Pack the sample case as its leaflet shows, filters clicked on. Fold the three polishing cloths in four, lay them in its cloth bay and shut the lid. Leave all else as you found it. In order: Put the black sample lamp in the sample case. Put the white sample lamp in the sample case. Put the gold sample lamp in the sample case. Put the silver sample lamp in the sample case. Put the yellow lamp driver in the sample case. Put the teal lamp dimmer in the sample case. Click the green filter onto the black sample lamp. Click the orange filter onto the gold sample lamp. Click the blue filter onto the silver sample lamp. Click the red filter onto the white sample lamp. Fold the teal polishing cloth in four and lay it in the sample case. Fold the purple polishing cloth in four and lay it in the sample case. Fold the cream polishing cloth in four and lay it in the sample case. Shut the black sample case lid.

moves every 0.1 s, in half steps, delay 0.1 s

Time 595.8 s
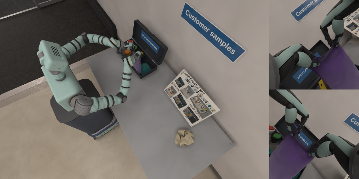C564 R509729445519589542560455567000t512531606i517543606m502543606e471743352 L497729462546589502416544470000t513469606i517458605m505457607e390712482

R513512507503500494500 L515512510503500494500
R513512507503500494500 L513512507505500494500
R513512507504500496500 L513512507504500496500
R513510507504500496500 L513510507502500496500
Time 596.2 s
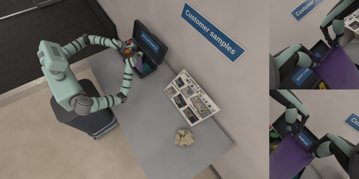C564 R513732447522587544558452566000t512531606i517543606m502543606e471744352 L501732464549587505417548471000t513469606i517458605m505457607e391715481

R513512507502500496500 L513510509503500494500
R511510507502500496500 L511510509
R509508507502500496500 L507510507502500496500
R506504505 L506506503
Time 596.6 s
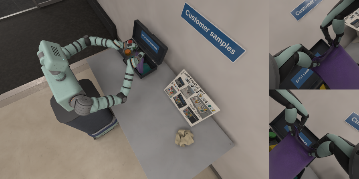C564 R516735449524586546557449565000t512531606i517543606m502543606e471744352 L504735467551586506419551472000t513469606i517458605m505457607e392717479

R502502500502500498500
R500498498 L500498498
hold
hold
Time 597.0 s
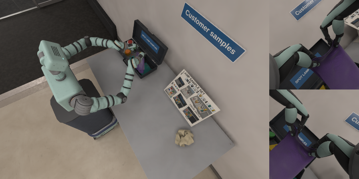C564 R517736450525585547556448564000t512531606i517543606m502543606e471744352 L505736467552585506419551472000t513469606i517458605m505457607e392717479

hold
hold
hold
hold
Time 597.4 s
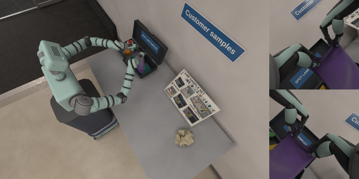C564 R517736450525585547556448564000t512531606i517543606m502543606e471744352 L505736467552585506419551472000t513469606i517458605m505457607e392717479

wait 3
R502500500 L500498502502500498500
R506504503500500498500 L504502504
R509508507502500496500 L509508507502500496500
R513510509502500496500 L513512507
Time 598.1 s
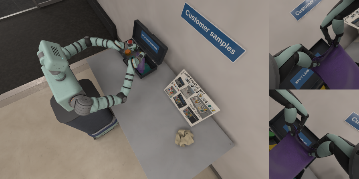C564 R518737451526584547556447564000t512531606i517543606m502543606e471743352 L506737468553585507420553472000t513469606i517458605m505457607e393718478

R515514510502500496500 L515514510502498496500
R515514510503500494500 L515512510503498494500
R515514510 L515514510503500494500
R515514510502500496500 L515514510505500494500
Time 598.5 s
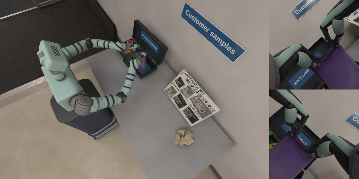C564 R522741453529583548554444563000t512531606i517543606m502543606e471742353 L510741471556583509422556473000t513469606i517458605m505457607e395721476

R515516510505500494500 L515514512
R515516510 L515516512502500496500
R515514510502500496500 L515516512503500494500
R515514510503500494500 L515516510503500494500
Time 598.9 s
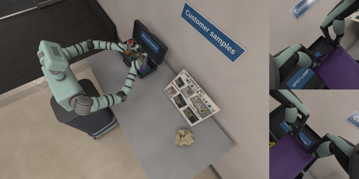C564 R526745456531581550552442562000t512531606i517543606m502543606e471741355 L514745474558581511423559474000t513469606i517459605m505457607e397723473

R515516510 L515514512504500496500
R515514510502500498500 L515514510
R517514510502502496500 L517514512502500496500
R519514510502502496500 L517514512
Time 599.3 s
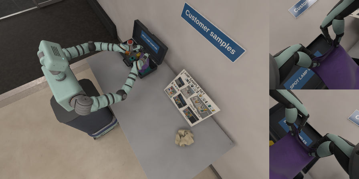C564 R530749459533579551551439561000t512531606i517543606m502543606e470739357 L518749476560579512425561475000t513469606i517459605m505457607e401725469

R517516512502500498500 L515514512502500498500
R515514512502500498500 L515514512502500496500
R513516509502500496500 L515514510
R513516507 L513516507502498496500
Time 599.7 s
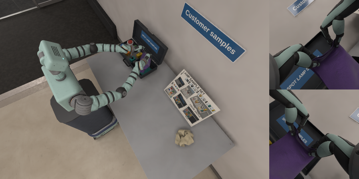C564 R534753462535578552550437560000t512531606i517543606m502543606e470735362 L523753479562577513426563476000t513469606i517459605m505458606e405725463

R512518505502500498500 L511516507
R508518503502500498500 L508518505502500498500
R502516502500500498500 L502516502
R500516500 L498516502
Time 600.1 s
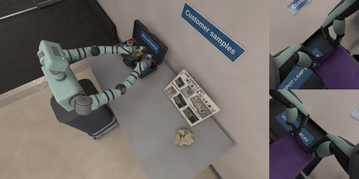C564 R537758464536577554549436559000t512531606i517543606m502543606e469731366 L526758481563576514427565477000t513469606i517459605m505458606e410726456

R498510498 L498512500
R496504496 L496504498
L494498497
hold
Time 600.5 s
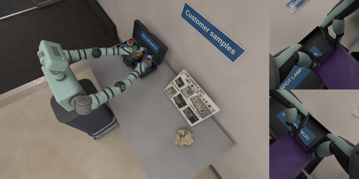C564 R538761464536577553549436559000t512531606i517543606m502543606e469728369 L526761482563576514427565477000t513469606i517459605m505458606e412725452

hold
hold
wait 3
R492500495 L492500495
R490506495 L490506495
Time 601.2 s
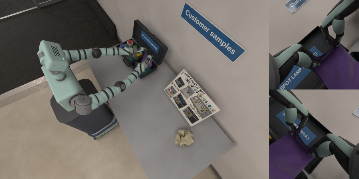C564 R538761464536577553549436559000t512531606i517543606m502543606e468728369 L526761482563576514427565477000t513469606i517459605m505458606e413725452

R489510493 L489512493
R487514491 L489514491
R485518490 L487516491498500502500
R485516490 L483516490
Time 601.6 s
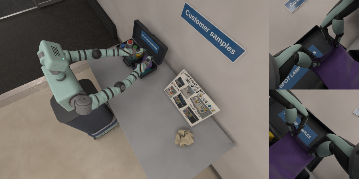C564 R537765464536577553549436559000t512531606i517543606m502543606e467731368 L525765481563576514427565477000t513469606i517459605m505458606e412728451

R483516488498500504500 L481512490498500504500
R479514486495500508500 L479514488495500508500
R477512486495500508500 L479514486493500507500
R478512484495500508500 L477514486495500508500
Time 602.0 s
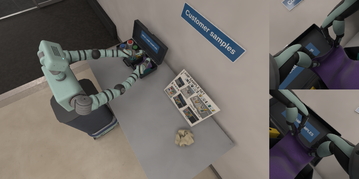C564 R534769462533579551551439561000t512531606i517543606m502543606e467737364 L522769479560579512425561475000t513469606i517459605m505458606e407732456

R480512484495500508500 L480512484495500508500e488494519
R480512484495500508500 L480514484493500507500e492490517
R479510486495498510500 L479512488493500509500e493494513
R479512486495498510500 L479512486495502510500e493496511
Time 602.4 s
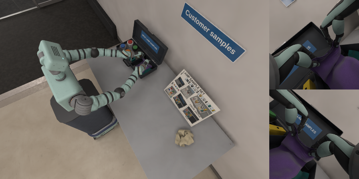C564 R530773458528583548554445563000t512531606i517543606m502543606e466742360 L518773476556583508422555472000t513469606i517459605m505458606e404732461

R479512486493500507500 L481512486495502510500e495496512
R481510486493500507500 L481514488493500509500e495496510
R481510486495500510500 L479514486493500509500e495496510
R481510486495500510500 L479510486495500508500e495494510
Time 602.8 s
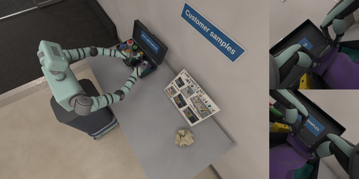C564 R526776456523587544557451566000t512531606i517543606m502543606e466746357 L515776473550587504418548470000t513469606i517458605m505457607e402731464

R481510486493500509500 L479510486495500508500e495496508
R481510486493500509500 L479510486493500509500
R479508486495500508500 L479512486493500509500
R479508486495500508500 L481512486495500510500
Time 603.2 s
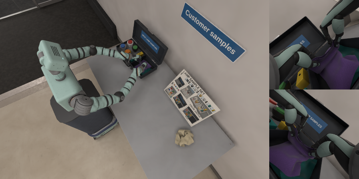C564 R522779453517590540561458568000t512531606i517543606m502543606e465748354 L511779470544590500415542468000t513469606i517458605m505457607e399731466

R481510486493500509500 L481510486495500510500
R481508486493500509500 L479508486495502510500
R481506488495500508500 L481508486495502508500
R483504488497500508500e507500491 L483506488495500508500
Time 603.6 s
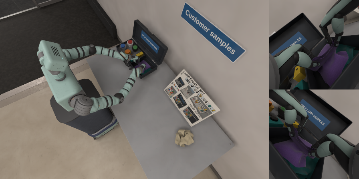C564 R518782450511593536563466569000t512531606i517543606m502543606e464750352 L507783467538593497412535467000t513469606i517458605m505457607e398731468

R489502491497500506500e513494491 L487502491495500506500
R492500495e510492497 L493500493
hold
L496496498
